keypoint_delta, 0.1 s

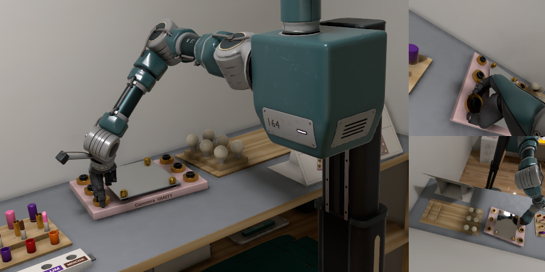R -336 634 1371, 0 100 0, -30 0 95, 41, tips 15 15 125, 24 71 126, 6 72 125, -10 43 56, -22 41 51. Base. Camera 677, -2 32 95, 100 7 0

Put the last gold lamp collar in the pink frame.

R500500500502500497499500505t500499500i500501500m500501500r500500500l501499500 B500500500
